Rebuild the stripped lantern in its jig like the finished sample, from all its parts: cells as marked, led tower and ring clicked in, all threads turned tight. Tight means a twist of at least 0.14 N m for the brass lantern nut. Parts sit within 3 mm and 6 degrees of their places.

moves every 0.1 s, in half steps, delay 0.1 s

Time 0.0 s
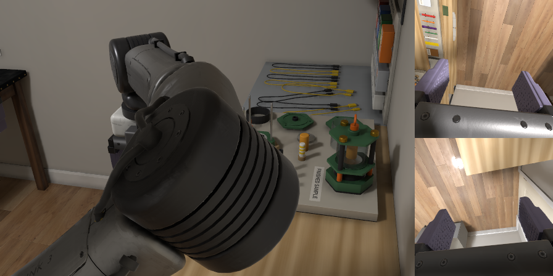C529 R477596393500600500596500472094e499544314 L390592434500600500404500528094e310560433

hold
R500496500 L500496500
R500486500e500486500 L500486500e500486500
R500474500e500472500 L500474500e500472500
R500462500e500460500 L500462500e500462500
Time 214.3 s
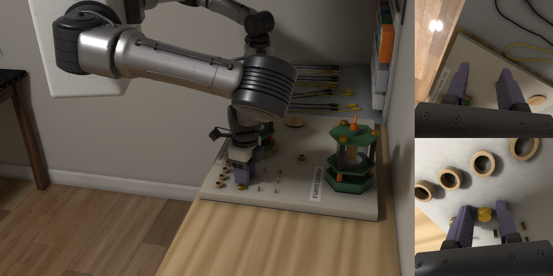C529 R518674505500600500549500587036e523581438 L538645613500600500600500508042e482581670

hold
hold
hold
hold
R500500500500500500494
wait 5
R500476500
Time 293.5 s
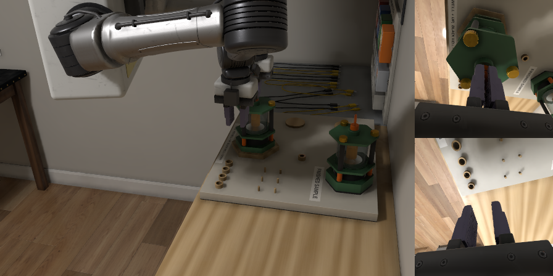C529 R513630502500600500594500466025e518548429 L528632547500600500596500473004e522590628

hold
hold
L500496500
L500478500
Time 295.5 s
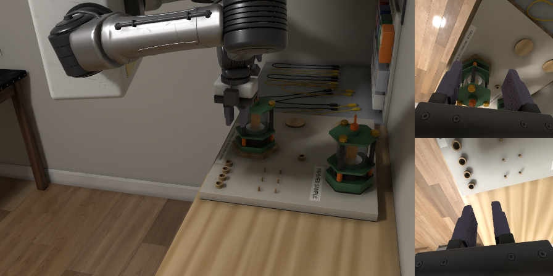C529 R513630502500600500594500466025e518548429 L526620586500600500600500508059e496579662

hold
hold
hold
hold
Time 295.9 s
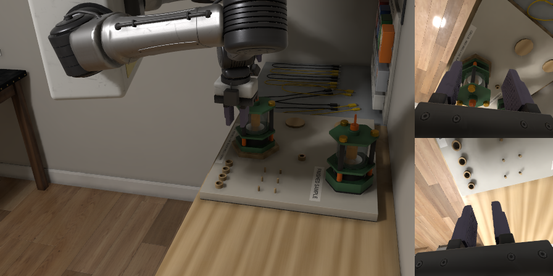C529 R513630502500600500594500466025e518548429 L526620586500600500600500508059e496579662

hold
hold
hold
hold
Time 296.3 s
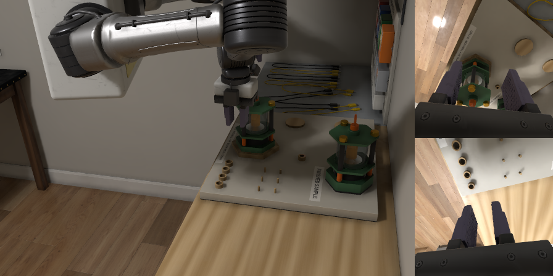C529 R513630502500600500594500466025e518548429 L526620586500600500600500508059e496579662

done
